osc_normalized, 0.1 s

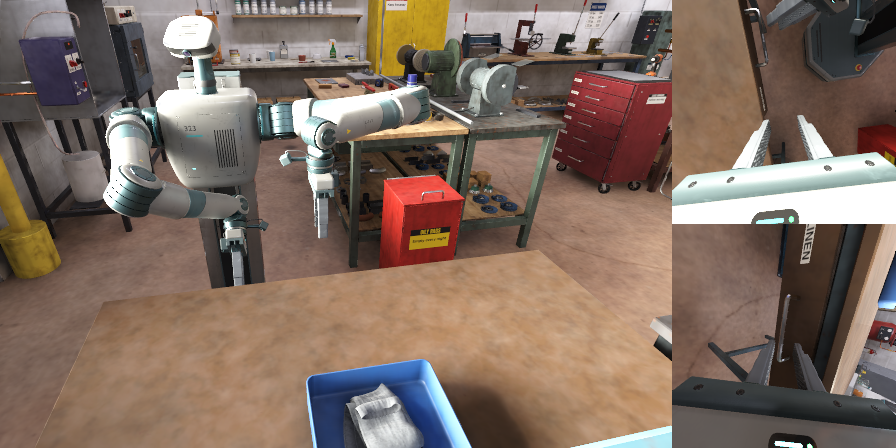R 472 55 782, 75 0 -66, 66 0 75, 34. L 486 291 971, 0 0 -100, -100 0 0, 50. Base. Camera 1407 147 1499, -86 17 -49, 20 98 0

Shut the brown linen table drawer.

[-0.029, -0.056, 0.085, 0.002, 0.100, 0.003, 0.42, 0.000, 0.000, 0.000, 0.000, 0.000, 0.000, 0.21, 0.000, 0.000, 0.000]
